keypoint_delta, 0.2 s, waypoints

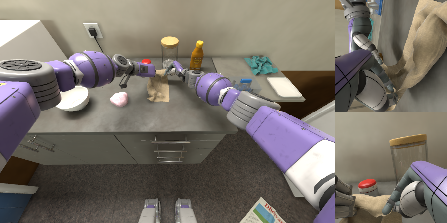R -15 448 596, -73 62 28, 8 -34 94, 0, tips 9 58 115, 21 30 113, 6 47 63, -10 43 56. L -101 452 581, -1 70 71, -100 1 -1, 0, tips 15 -41 122, 16 -57 124, 7 -44 65, -10 -42 58. Base. Head 0 54. Camera 1412, 0 81 58, 100 0 0

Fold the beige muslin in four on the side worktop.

R501500500t509511494i501497498m500498500r500499500 L497499500490500500510500500t500512502i499494501m499500509r500500507 B500500500 E500500
